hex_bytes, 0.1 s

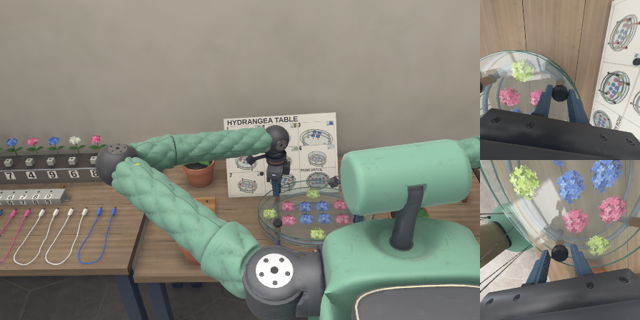R 296 1031 1054, 0 100 0, 13 0 99, 39. L 53 1031 1221, 0 100 0, 22 0 98, 28. Camera 1168, -4 59 81, 100 7 0

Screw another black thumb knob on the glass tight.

7FE7FF8048017FFA8FFFF8007FC8038007FFA64FFF
